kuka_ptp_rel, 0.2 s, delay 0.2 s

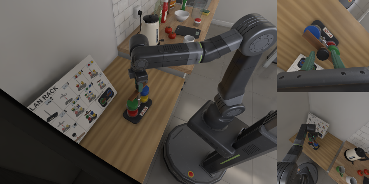R joints -52 26 68 0 86 166, 416 353 220, 0 0 -100, -91 41 0, 43. Torso joints 370. Camera 76 671 757, 45 -42 -78, -67 -74 2

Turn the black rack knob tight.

PTP_REL {A1 -0.02, A2 -0.09, A3 0.11, A4 -0.10, A5 -0.03, A6 -23.23}
